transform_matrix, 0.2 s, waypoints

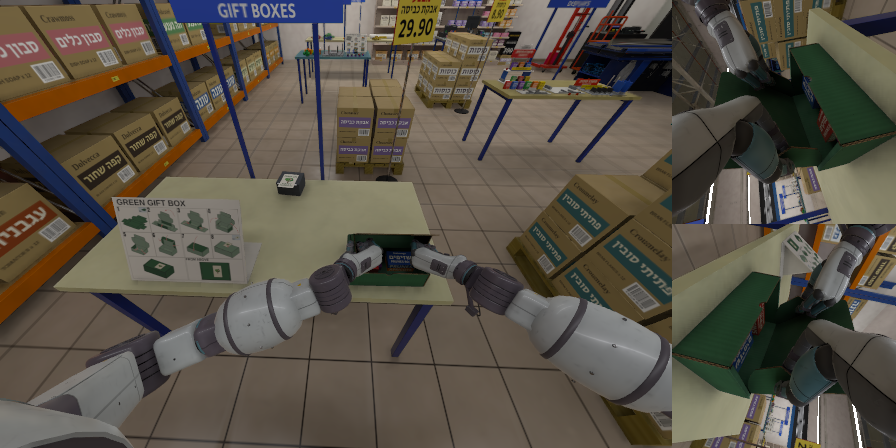R 669 -198 930, 92 0 -39, 3 100 7, 0, tips 21 38 153, 26 57 152, 9 56 79. L 644 3 933, 88 26 -39, -31 95 -8, 3, tips 21 -34 154, 26 -60 152, 8 -56 78. Base. Head 8 45. Camera 165 11 1498, 70 10 -71, 14 -99 0
right matrix: -0.387 0.033 0.921 0.669 0.078 0.997 -0.002 -0.198 -0.919 0.071 -0.389 0.930; gripper: 0.000; thumb: 0.021 0.038 0.153; index: 0.026 0.057 0.152; middle: 0.009 0.056 0.079
left matrix: -0.351 -0.312 0.883 0.644 -0.191 0.947 0.259 0.003 -0.917 -0.078 -0.392 0.933; gripper: 0.003; thumb: 0.021 -0.034 0.154; index: 0.026 -0.060 0.152; middle: 0.008 -0.056 0.078
base: 0.000 0.000 0.000
head: 0.140 0.785

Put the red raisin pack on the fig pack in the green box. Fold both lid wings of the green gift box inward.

right matrix: -0.388 0.032 0.921 0.668 0.079 0.997 -0.001 -0.197 -0.918 0.072 -0.389 0.930; thumb: 0.022 0.052 0.149; index: 0.027 0.051 0.150; middle: 0.009 0.055 0.079
left matrix: -0.352 -0.312 0.883 0.644 -0.192 0.947 0.258 0.003 -0.916 -0.079 -0.393 0.933; gripper: 0.015; thumb: 0.022 -0.027 0.153; index: 0.024 -0.077 0.154; middle: 0.008 -0.056 0.085
